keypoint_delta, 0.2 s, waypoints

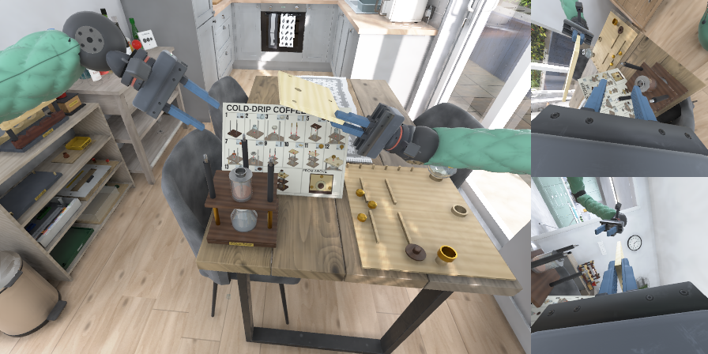R 158 279 506, -95 -32 0, 32 -95 2, 10. L -120 252 481, 76 65 6, -61 74 -30, 44. Base. Camera 652, 0 66 75, 100 0 0

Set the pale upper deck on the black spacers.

R493487515502506465493523465 L495517503529476503515464495 B500500500
